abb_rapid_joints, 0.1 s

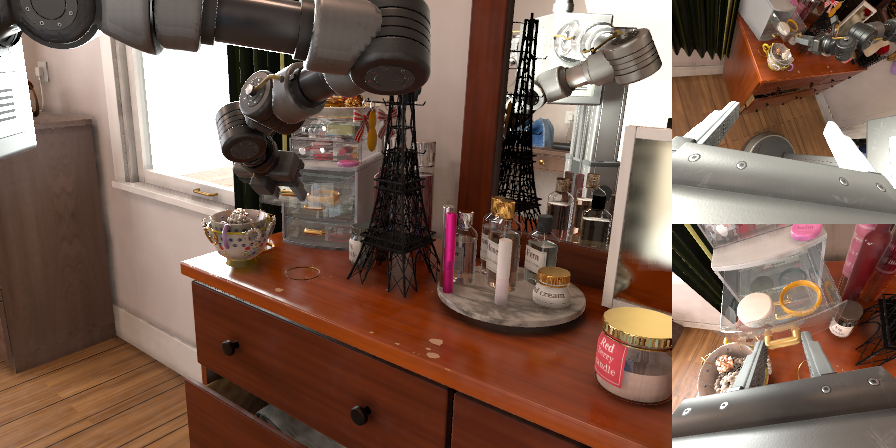R joints 11 84 -43 135 -23 -67 -60, 430 -492 951, 69 -32 -64, -42 -91 0, 44. L joints 84 33 -60 114 -66 18 -70, 464 29 1177, -9 -77 -63, -91 -19 36, 110. Torso joints 784. Camera -662 -531 1210, 96 -5 -28, -5 -100 0
T_ROB_R: MoveAbsJ [10.8,84.2,-42.7,134.9,-22.8,-67.1,-59.6], vmax, fine, tool0;
T_ROB_R: g_MoveTo 44.3;
T_ROB_L: MoveAbsJ [84.2,33.3,-60.0,113.6,-66.2,18.4,-70.0], vmax, fine, tool0;
T_ROB_L: g_MoveTo 110.0;
Set_torso [784.1];

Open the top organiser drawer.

T_ROB_R: MoveAbsJ [9.3,84.9,-42.8,134.9,-18.7,-66.5,-62.8], vmax, fine, tool0;
T_ROB_R: g_MoveTo 60.3;
